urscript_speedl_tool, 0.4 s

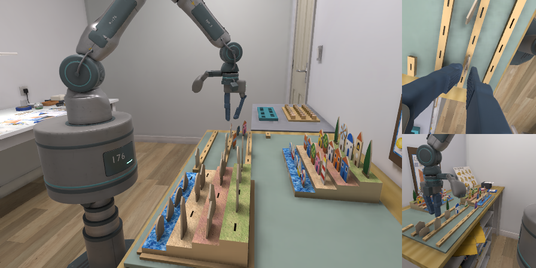R 110 233 984, 0 100 1, -98 -1 21, 14. Base. Camera 335, -1 29 96, 100 3 0

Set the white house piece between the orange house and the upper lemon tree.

speedl(in_tool([0.001, 0.000, 0.054, 0.02, 0.01, 0.00]), a=5)
rq_move(215)
set_base([0.000, 0.000, 0.000])
